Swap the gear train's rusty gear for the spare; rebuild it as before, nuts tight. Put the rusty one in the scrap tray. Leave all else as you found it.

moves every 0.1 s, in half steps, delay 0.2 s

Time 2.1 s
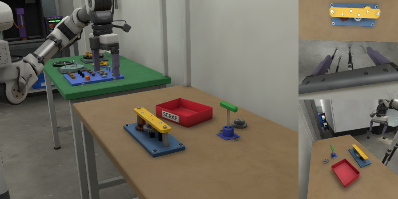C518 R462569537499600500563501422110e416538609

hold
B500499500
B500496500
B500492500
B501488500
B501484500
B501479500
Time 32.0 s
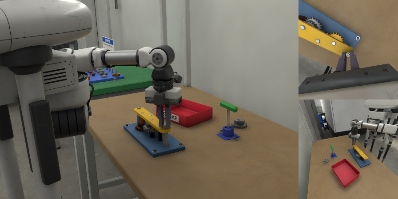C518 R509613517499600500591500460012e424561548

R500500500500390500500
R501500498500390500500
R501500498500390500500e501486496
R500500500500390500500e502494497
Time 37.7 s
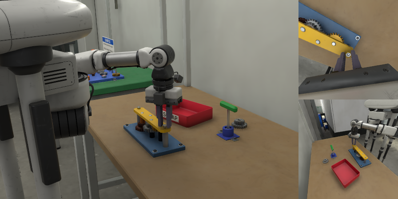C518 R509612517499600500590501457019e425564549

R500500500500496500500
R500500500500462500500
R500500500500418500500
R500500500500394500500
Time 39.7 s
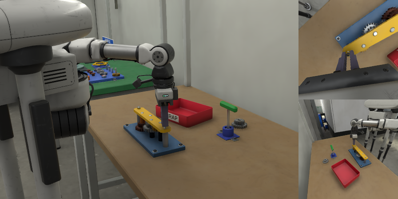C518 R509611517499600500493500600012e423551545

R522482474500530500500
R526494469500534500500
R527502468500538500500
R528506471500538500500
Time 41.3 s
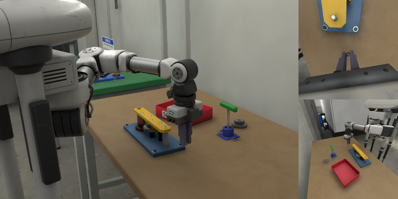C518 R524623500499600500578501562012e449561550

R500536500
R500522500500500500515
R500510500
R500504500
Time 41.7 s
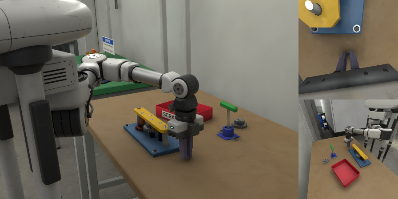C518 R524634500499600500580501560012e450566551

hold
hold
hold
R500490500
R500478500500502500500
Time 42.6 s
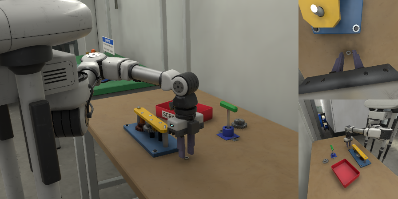C518 R524629500499600500581501559027e450565551

R476422545500522500500
R466446564500524500500
R458470581500526500500
R452486589500526500500
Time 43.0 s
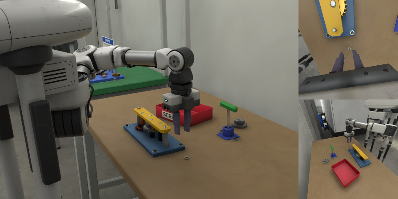C518 R521611505499600500587501549027e443559550

R449494592502524501500e416506488
R450494595502524501500e419486481
R451494593502526501500e431498482
R451494593502526501500e436490479
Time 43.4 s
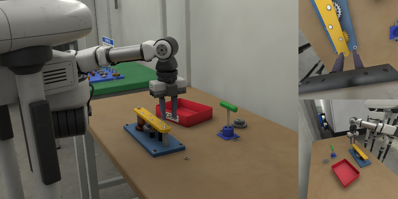C518 R511607524500600499595500532027e426562549

R449494592500524500500e441484475
R448492594500524500500e449492478
R449494592502526501500
R452494592502526501500e467496484
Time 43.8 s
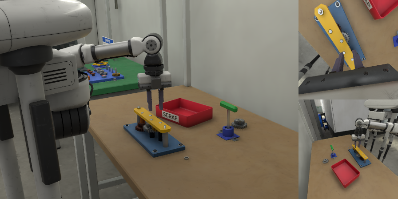C518 R500606543499600499599501514027e411560544

R456498587502524501500e475482483
R458502578500520500500e480490487
R473512552500514500500
R485522526
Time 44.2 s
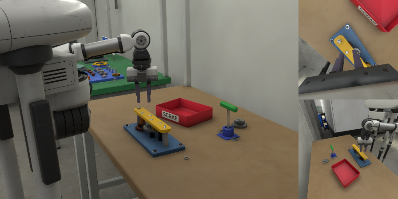C518 R490605563499600499600501496027e404559540

R497516508503502500500
hold
hold
hold
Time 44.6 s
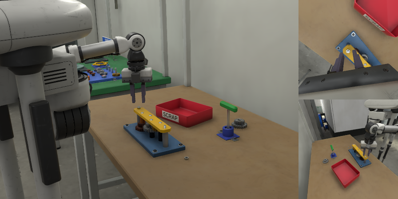C518 R485608570499600500599501490027e402561540

R498514499499502502500
R497526498
R498530499
R500524500
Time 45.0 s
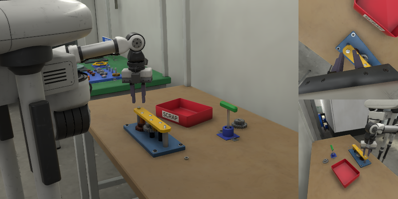C518 R485609570499600500599501489027e402561540

R500514500
hold
hold
R500500500500500500473
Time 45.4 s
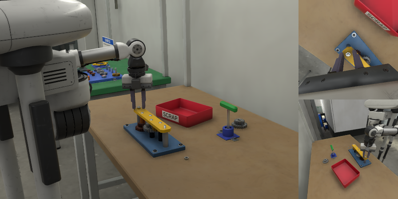C518 R485614570499600499599501489027e401563540

hold
hold
hold
hold
hold
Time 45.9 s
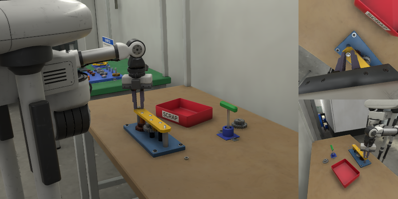C518 R485614570499600500599501489012e401563540

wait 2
R500500500500454500500
R500500500500408500500
R500500500500388500500
R500500500501388498500
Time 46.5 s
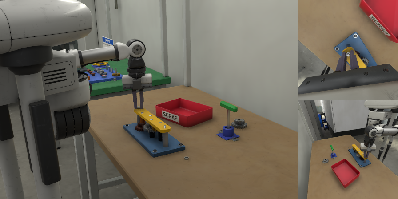C518 R485614570499600499599501511012e401563540

R500500500501388498500
R500500500500388500500
R500500500500388500500
R500500500500386500500
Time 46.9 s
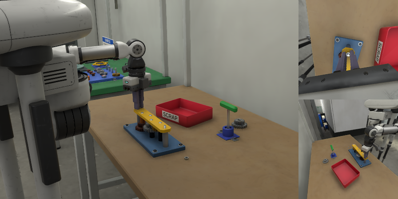C518 R485614570499600499560501580012e401558539

R500500500500386500500
R501500498500388500500
R501500498500388500500e498490496
R501500498500388500500e499504502
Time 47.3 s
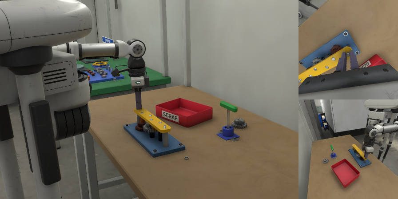C518 R485614570499600499481501598012e402552537

R501500498500388500500
R501500498500388500500e499506502
R501500498500386500500e499506502
R501500498500386500500
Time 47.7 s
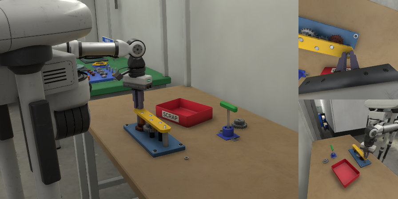C518 R485614570499600499415500553012e402550536

R501500498500388500500e500500500
R501500498500388500500e499506502
R501500498500388500500e500500500
R501500498500388500500e499506502
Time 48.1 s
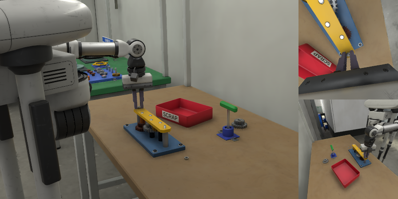C518 R485614570499600499401499484012e402550536

R501500498500386500500
R501500498500394500500e504484495
R501500498500434500500
R501500498500476500500
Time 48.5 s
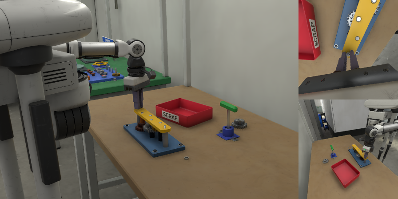C518 R485614570499600499454499411012e402549536

R501500498500496500500
hold
R501500498500500500510
R501500498500502500507
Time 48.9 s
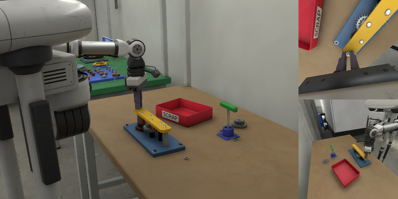C518 R485614570499600499473499404012e402548535

hold
hold
R502500501500508500500
R500500500500544500500
R500500500500586500500
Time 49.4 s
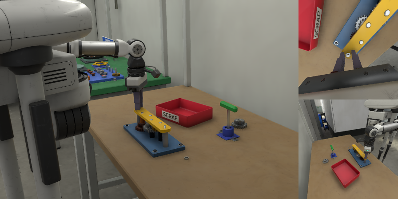C518 R485614569499600499472499404022e402548535

R500500500500606500500
R499498502500610500500
R499500502500610500500
R500500500500610500500
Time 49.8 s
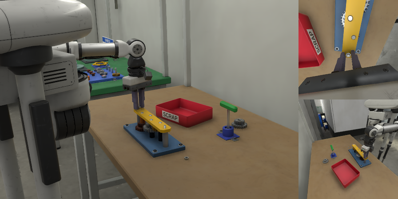C518 R485614569499600499422499438019e402552537

R500500500500610500500
R500500500500610500500e497532508
R500500500500610500500
R500500500500610500500
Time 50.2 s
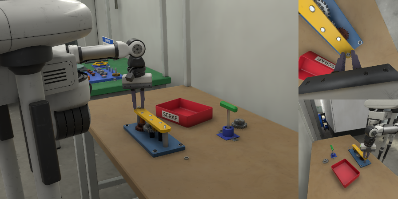C518 R485613570499600499401499513019e401557538

R500500500500610500500
R500500500500610500500
R500500500500610500500
R500500500500610500500
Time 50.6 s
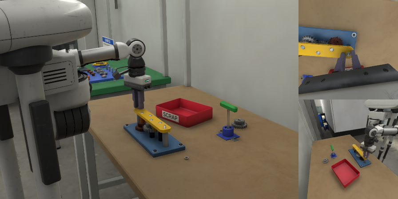C518 R485613570499600499433500574019e401563540

R500500500500610500500
R500500500500610500500
R500502500500610500500
R500500500500610500500e501488498
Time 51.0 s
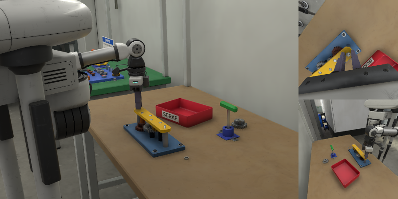C518 R485613570499600499517501599019e401567541

R500500500500610500500
R500500500500610500500
R500502500500610500500
R500500500500610500500
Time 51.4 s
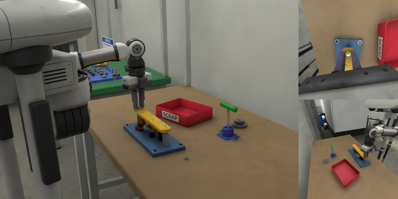C518 R485613569499600500583501556019e401567540

R500498500500610500500e500484497
R500500500500610500500
R499500502502610501500e498496499
R500502500500602500500
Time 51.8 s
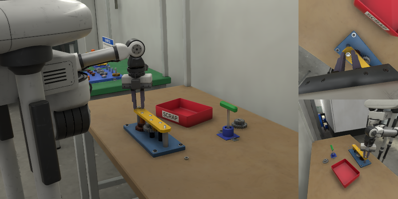C518 R485613570499600499598500479019e401568541

R500500500500566500500
hold
hold
R500500500500500500491
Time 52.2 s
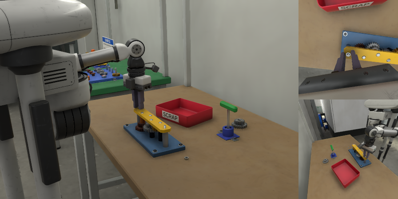C518 R485614570500600499569500428019e401569541

hold
hold
hold
hold
R500500500500500500497
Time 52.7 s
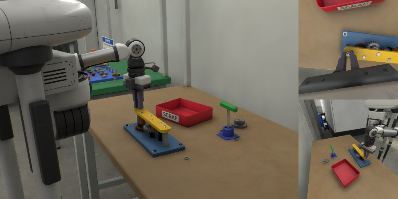C518 R485614570500600499569500428012e401569541

R500500500500492500497
R500500500500454500497
R500500500500414500497
R500500500500394500497
R500500500500392500497
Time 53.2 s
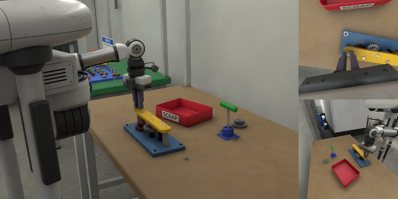C518 R485614570500600500578500438012e401568541

R500500500500390500497
R500500500500390500497
R500500500500390500497
R500500500500390500497
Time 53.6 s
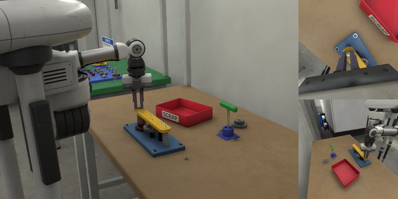C518 R485613570499600500599501511012e401564540

R500500500500390500497
R500500500500390500497
R500500500500390500497
R500500500500390500497
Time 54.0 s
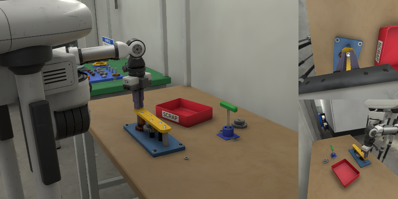C518 R485613570499600500561501579012e401559539

R500500500500390500500
R500500500500390500500
R501500498500390500500
R501500498500390500500e502488497
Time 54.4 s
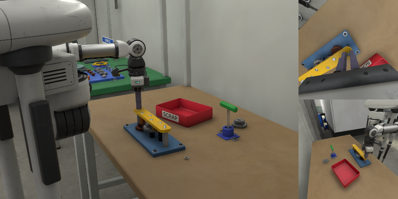C518 R485613570499600499485501599012e401553537

R501500498500390500500e499504502
R501500498500390500500
R501500498500390500500e500500500
R501500498500390500497e499506502
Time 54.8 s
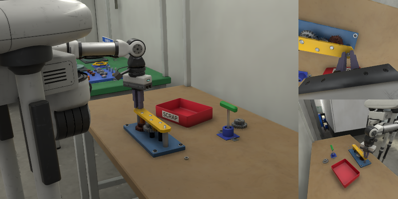C518 R485613570499600499418500558012e402550537

R501500498500390500500
R501500498500390500500e499506502
R501500498500390500500e499508502
R501500498500390500500e500500500
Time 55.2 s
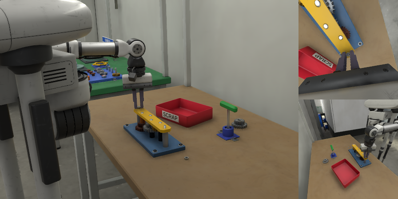C518 R485613570499600499402499481012e402549536

R501500498500390500500e500506503
R501500498500398500500
R501500498500436500500e500500500
R501500498500476500500
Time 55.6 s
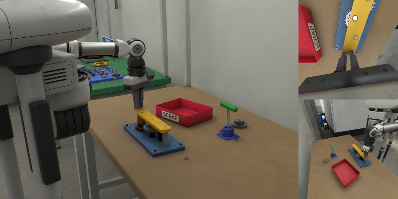C518 R485613570499600500446499416012e402550536

hold
hold
R501500498500500500510
R501500498500500500507
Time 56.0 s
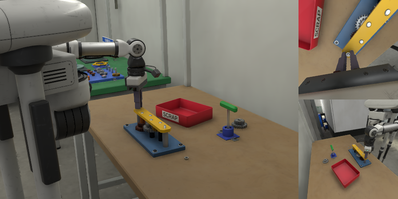C518 R485613570499600500472499404012e402550536

hold
hold
R500498500500510500500
R499498502500546500500
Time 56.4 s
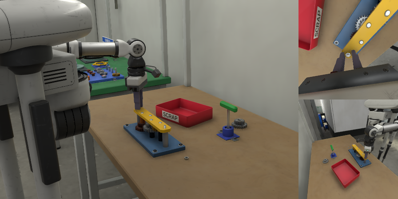C518 R485613569499600500473499404022e402550536

R499500502500586500500
R500502500500606500500
R500500500500610500500
R500500500500610500500
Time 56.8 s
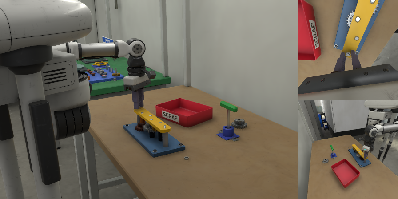C518 R485613570499600500436499423019e401552537

R500500500500610500500
R500500500500610500500
R500500500500610500500
R500500500500610500500
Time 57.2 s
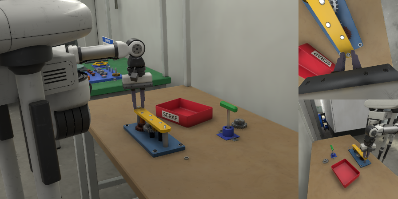C518 R485613569500600500400500493019e401558538

R500500500500610500500e502528507
R499500502500610500500
R499500502500610500500
R500500500500610500500
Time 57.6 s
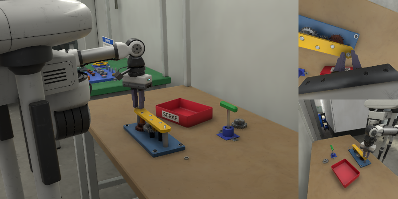C518 R485613569500600499426500567019e401563540

R500500500502610501500
R500500500502610501500
R501500498500610500500e500500500
R500500500499610502500e501486498
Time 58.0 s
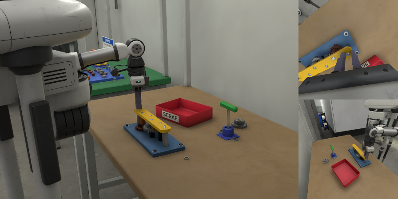C518 R485613570499600500487500599019e401567540

R500500500499610502500
R500500500500610500500
R500502500500610500500
R500500500500610500500e498494499
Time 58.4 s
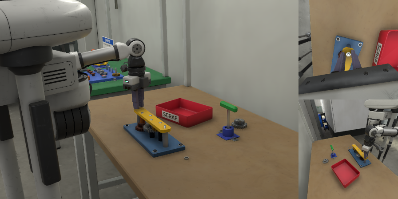C518 R485613570499600499563501578019e401567541

R500500500500610500500e498480496
R500500500500610500500
R500500500500610500500
R500500500500610500500
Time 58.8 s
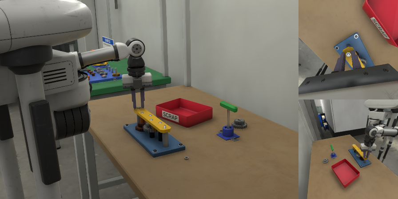C518 R485613570499600500600501499019e401566540

R500500500500602500500
R500500500500564500500
R500500500500524500500
R500500500
